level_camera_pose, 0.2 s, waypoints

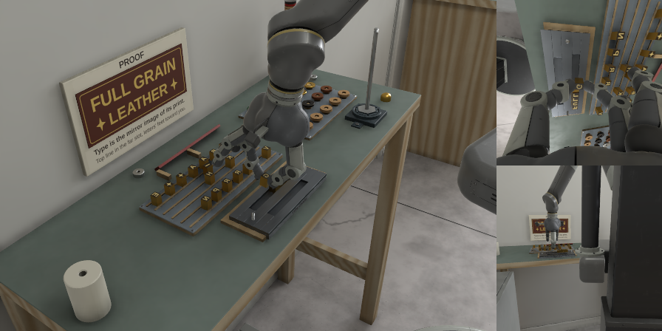R 19 559 779, -17 98 11, -81 -20 56, 11, tips 0 -18 175, 30 94 176, 0 16 178, -30 95 176. Base. Camera 631, -2 57 82, 100 3 0
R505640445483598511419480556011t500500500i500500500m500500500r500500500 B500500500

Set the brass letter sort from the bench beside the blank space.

R507640447483598512420480556000t500509497i500501500m500486494
